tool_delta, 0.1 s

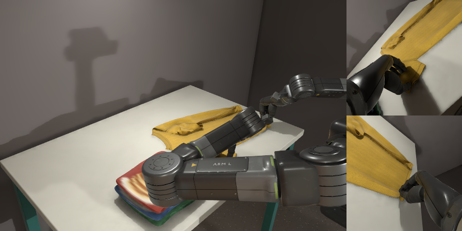R 383 596 1058, -3 100 4, -51 -5 86, 0, tips 14 42 124, 22 49 125, 5 49 126, -12 47 122, -28 49 109. L 179 613 836, -1 100 2, 51 2 -86, 36, tips 14 -21 124, 21 -73 125, 4 -73 125, -13 -72 122, -28 -74 109. Base. Camera 629, 1 48 88, 100 -3 0

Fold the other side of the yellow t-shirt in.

R500500500t506535480i496481490m500488494r500501500l500500500 L500500503500500500487t502488499i500506500m500503500r500504500l500504500 B500500500
